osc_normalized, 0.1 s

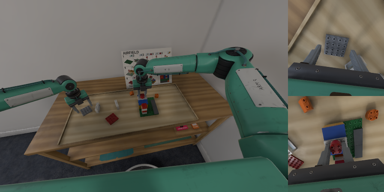R 589 -35 99, 0 0 -100, 7 -100 0, 30. L 559 362 43, -1 0 -100, 61 -80 -1, 77. Base. Camera 135 -6 571, 68 -6 -73, -9 -100 0

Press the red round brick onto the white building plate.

[-0.001, 0.000, -0.012, 0.000, 0.000, 0.000, 0.64, 0.000, 0.000, 0.000, 0.000, 0.000, 0.000, -0.39, 0.000, 0.000, 0.000]
